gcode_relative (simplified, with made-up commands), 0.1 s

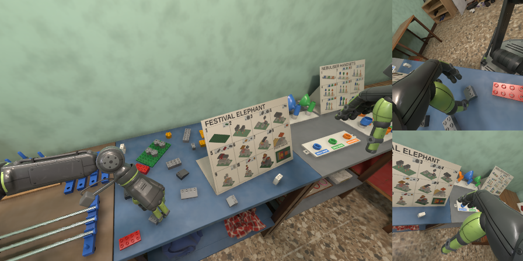R 451 -308 356, -1 0 -100, 100 1 -1, 96, tips 15 -12 123, 21 106 124, 4 106 125, -13 107 122, -28 104 102. L 301 190 65, 1 0 -100, 27 96 0, 47, tips 15 -16 125, 24 -78 126, 7 -78 126, -10 -40 66, -21 -39 59. Base. Camera 105 14 598, 75 13 -65, 17 -99 0

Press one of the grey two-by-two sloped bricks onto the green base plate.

T2 G91 G1 X0.0 Y0.0 Z0.0 A0.0 B0.0 C0.0 S47.6
